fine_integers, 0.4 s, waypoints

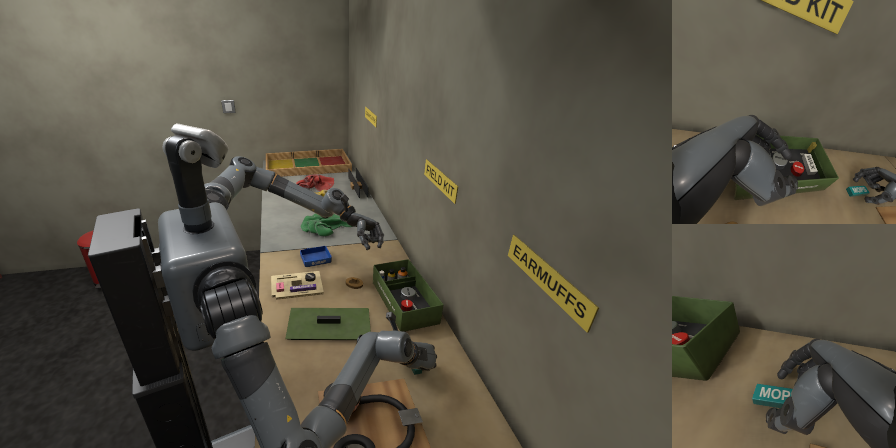R 553 -204 833, 11 49 -86, 92 -39 -10, 27, tips 17 16 124, 26 74 125, 6 44 75, -13 40 67. L 604 143 1014, -16 -77 -61, -99 10 14, 12, tips 16 -27 123, 25 -66 124, 6 -44 75, -13 -41 66. Base. Camera 28 -810 1709, 36 80 -48, 91 -42 -1
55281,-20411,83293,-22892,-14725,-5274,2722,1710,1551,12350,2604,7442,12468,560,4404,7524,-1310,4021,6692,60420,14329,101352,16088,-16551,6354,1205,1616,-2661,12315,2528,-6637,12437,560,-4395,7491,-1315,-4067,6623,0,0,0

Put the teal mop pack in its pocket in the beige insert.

55567,-19870,81859,-22900,-14736,-5285,969,1714,2873,12354,2542,6393,12476,560,4405,7535,-1308,4091,6660,60441,14335,101340,16085,-16550,6352,1212,1624,-2617,12318,2501,-6642,12435,560,-4396,7502,-1324,-4066,6633,-6,2,-1
